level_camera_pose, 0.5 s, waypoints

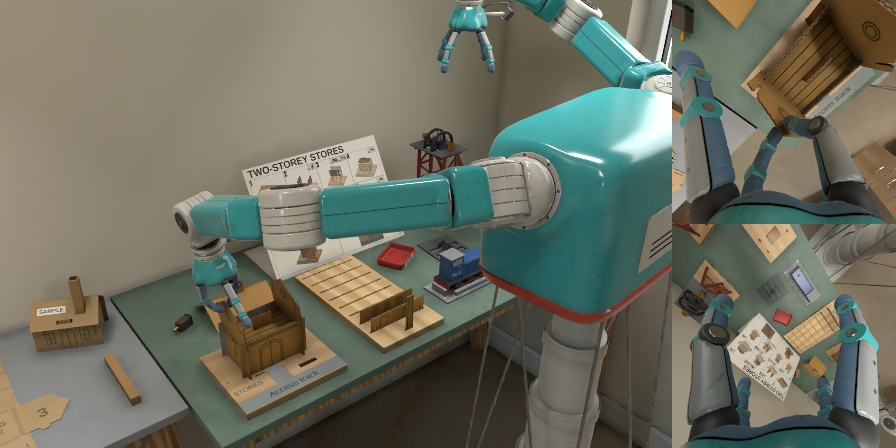R 288 393 1509, 0 100 0, -75 0 -66, 126, tips 0 -73 123, 72 0 123, 0 72 123, -72 0 123. L -239 753 1079, 11 99 8, 80 -14 58, 5, tips 0 8 123, 94 0 111, 0 -10 123, -96 0 109. Base. Camera 931, -1 47 88, 100 2 0
R572598627500600500425500434126t500500500i500500500m500500500r500500500 L440688520511599508580486558005t500500500i500500500m500500500r500500500 B500500500

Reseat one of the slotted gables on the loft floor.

L440688520511599508580486558000t500492497i501500499m500510495
